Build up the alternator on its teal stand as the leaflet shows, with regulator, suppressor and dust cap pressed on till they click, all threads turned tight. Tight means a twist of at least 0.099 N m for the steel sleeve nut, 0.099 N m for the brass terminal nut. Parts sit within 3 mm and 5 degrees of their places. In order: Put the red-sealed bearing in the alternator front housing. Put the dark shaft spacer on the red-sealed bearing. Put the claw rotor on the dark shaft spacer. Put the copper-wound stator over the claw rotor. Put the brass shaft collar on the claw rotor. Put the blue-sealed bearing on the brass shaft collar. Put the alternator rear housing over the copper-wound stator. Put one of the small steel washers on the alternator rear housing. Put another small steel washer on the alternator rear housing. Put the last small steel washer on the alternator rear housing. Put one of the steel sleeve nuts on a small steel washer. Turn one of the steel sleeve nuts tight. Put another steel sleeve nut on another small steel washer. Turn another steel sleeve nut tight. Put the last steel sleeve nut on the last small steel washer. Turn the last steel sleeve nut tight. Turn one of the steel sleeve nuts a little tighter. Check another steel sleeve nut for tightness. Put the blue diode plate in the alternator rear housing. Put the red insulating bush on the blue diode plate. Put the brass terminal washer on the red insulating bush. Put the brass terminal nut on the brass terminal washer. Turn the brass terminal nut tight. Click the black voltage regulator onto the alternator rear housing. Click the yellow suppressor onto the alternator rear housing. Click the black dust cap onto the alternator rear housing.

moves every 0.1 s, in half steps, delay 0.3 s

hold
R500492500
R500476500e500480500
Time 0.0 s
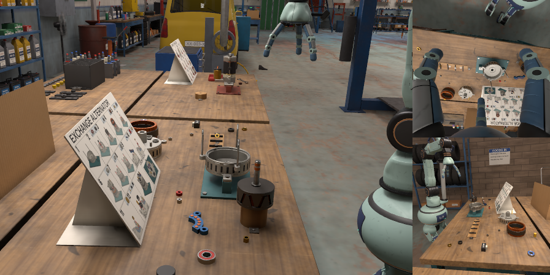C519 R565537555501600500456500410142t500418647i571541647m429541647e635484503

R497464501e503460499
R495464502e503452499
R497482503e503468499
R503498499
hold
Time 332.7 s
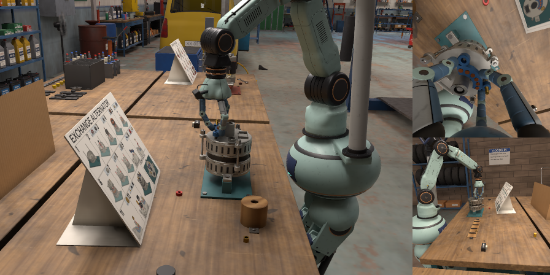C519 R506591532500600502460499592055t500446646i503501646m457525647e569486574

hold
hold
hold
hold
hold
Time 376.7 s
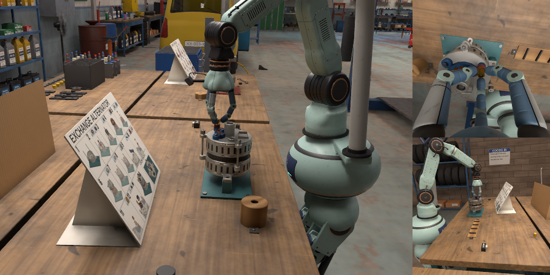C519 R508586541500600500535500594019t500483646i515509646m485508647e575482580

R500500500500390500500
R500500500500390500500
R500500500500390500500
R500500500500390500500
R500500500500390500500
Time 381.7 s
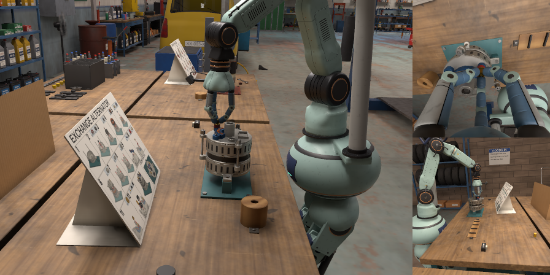C519 R508586541500600500568500573008t500488646i511506646m490506647e575482580

R500498500500500500500t500503498i497498498m504498498
Rt500499500i501500500m499501500
Rt500497500i503501500m498502500
Rt500496500i503502500m497502500
hold
Rm497502500
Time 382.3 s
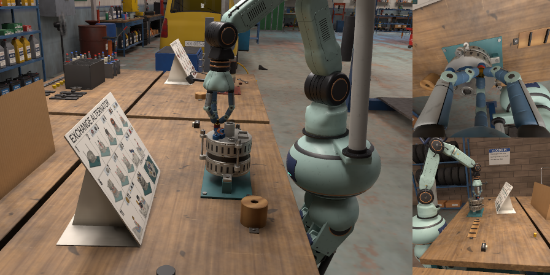C519 R508586541500600500570500572011t500487646i511507646m488506647e575482580

Rt500499500i501500500
R500500500500496500500i501500500
R500502500500470500500i501500501m500501500
R500502500500438500500
R500502500500412500500
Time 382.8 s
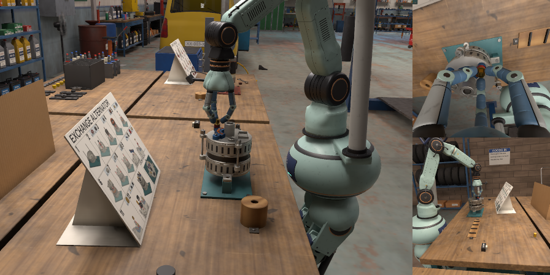C519 R508586541500600500569500572019t500483646i514508646m484508647e575482580

R500500500500398500500
R500500500502392501500
R500500500502390501500
R500500500500390500500
R500500500500388500500
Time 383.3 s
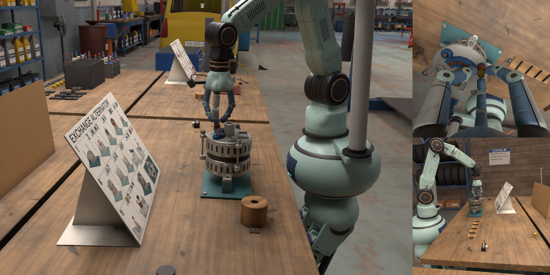C519 R508586541500600500506500600020t500483646i515509647m484509647e575482580

R500500500500390500500
R500500500500390500500
R500500500500388500500
R500500500502390501500
R500500500502390501500
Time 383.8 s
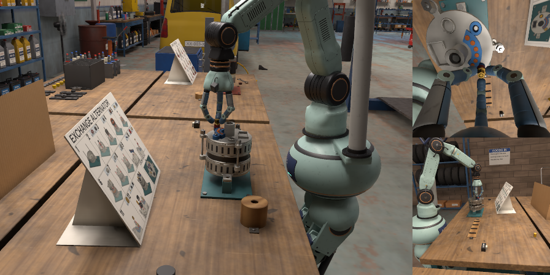C519 R508586541500600500417500556020t500483646i515509647m484509647e575482580

R500500500500390500500
R500500500500390500500
R500500500502388501500
R500500500502390501500
R500500500500390500500
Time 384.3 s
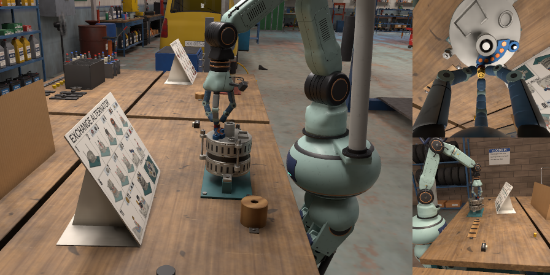C519 R508586541500600500409500458020t500483646i515509647m484509647e575482580

R500500500500390500500
R500500500502388501500
R500500500502390501500
R500500500502390501500
R500500500500390500500
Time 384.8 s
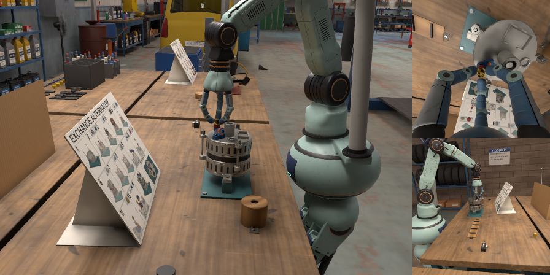C519 R508586541500600500490500401020t500483646i515509647m484509647e575482580

R500500500500390500500t500504501i495497500m505497500
R500500500502388501500
R500500500502400501500t500505500i495497499m505497499
R500500500500462500500t500506499i499499499m506497499
R500500500500528500500t500504498i496497498m504498498
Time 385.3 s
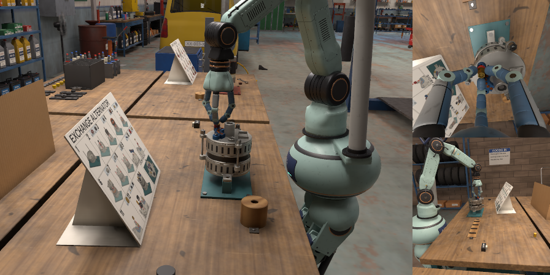C519 R508586541500600500580500441015t500485647i513507647m486508647e575482580

R500500500500576500500t500507496i490494494m509495494
R500500500498602499500t500508495i487493493m511493493
R500498500498612499500t500510495i486493492m512492493
R500498500500612500500t500510495i485492492m513492493
R500498500500612500500t500511494i484491491m514491491
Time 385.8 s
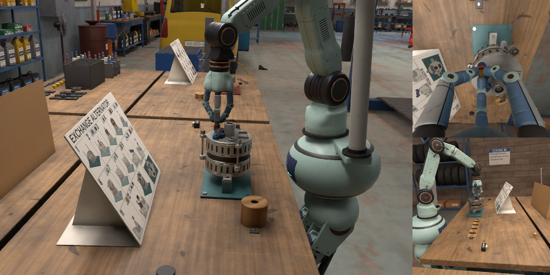C519 R508587541500600500576500435009t500488647i511506647m490507646e575482580

R500498500500610500500
R500498500500612500500
R500498500498614499500
R499498502498612499500
R499498502500612500500
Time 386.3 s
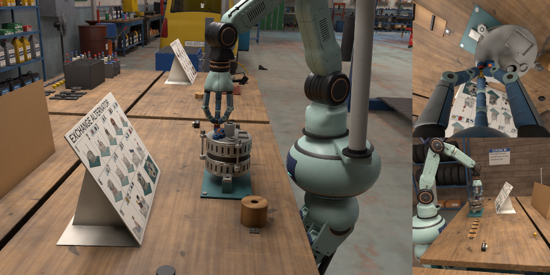C519 R508587541500600500483500401008t500488646i510506647m490506646e575482580

R500498500500610500500
R500498500498612499500
R499498502498612499500
R500498500500610500500
R500498500500610500500
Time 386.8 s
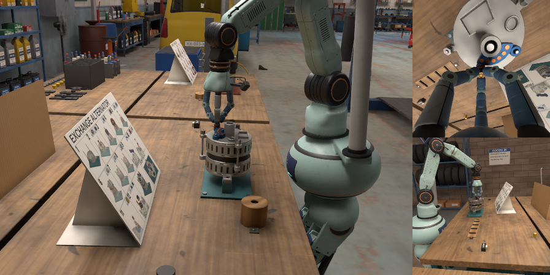C519 R508587541500600500406500466008t500488646i510505647m490506646e575482580

R500498500500612500500
R500498500500614500500
R500498500500612500500
R500498500498612499500
R500498500498612499500
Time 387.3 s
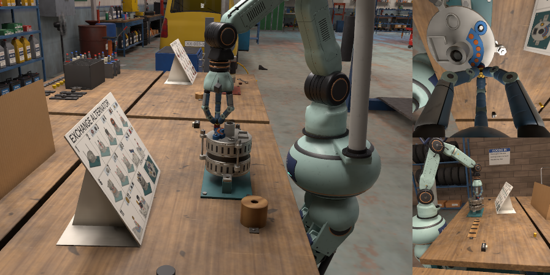C519 R508587541500600500423500564008t500488646i510505647m489506646e575483580

R500498500500610500500
R500498500500612500500
R500496500500614500500
R500496500500604500500
R500498500500564500500
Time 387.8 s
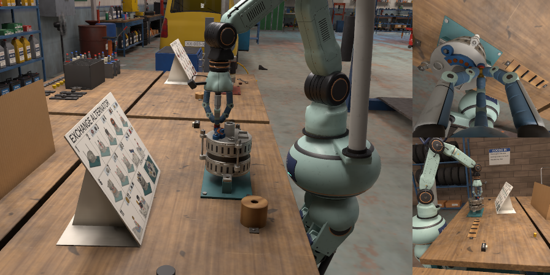C519 R508587541500600500516500599008t500488646i510506647m489506646e575483580

R500498500500524500500
hold
hold
hold
hold
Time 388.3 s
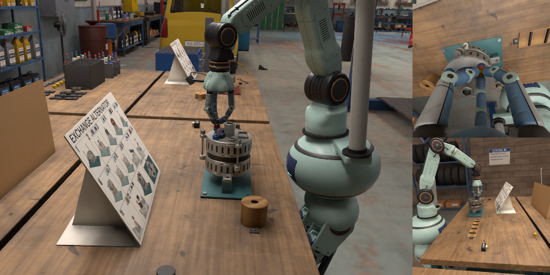C519 R508587541500600500570500572008t500488646i510506647m489506646e575482580

R500496500
R500494500
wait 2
Rt500506497i492495495m508496496
Rt500499500i499500500m501500500
Rt500498500i502501500m498501500
Rt500496500i503502500m497502500
Rt500496500i503502499m497502499
Rt500498500i504502500
Rt500499500
Ri502501500
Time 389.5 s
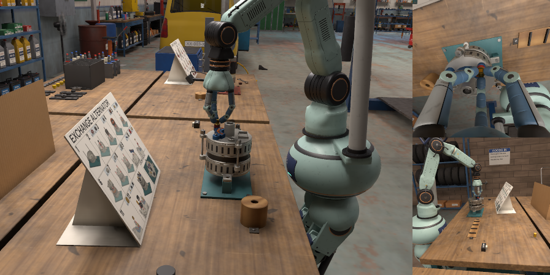C519 R508586541500600500569500572013t500485646i512507647m487507647e575482580

R500502500500484500500
R500502500500454500500
R500502500500424500500
R500500500500404500500
R500500500500394500500
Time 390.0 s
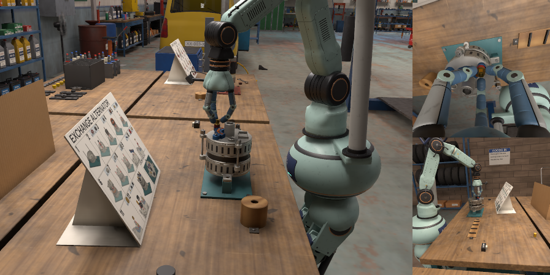C519 R508586541500600500566500575019t500483646i516509647m485509646e575482580

R500500500499390502500
R500500500499390502500
R500500500502390501500
R500500500502390501500
R500500500500390500500
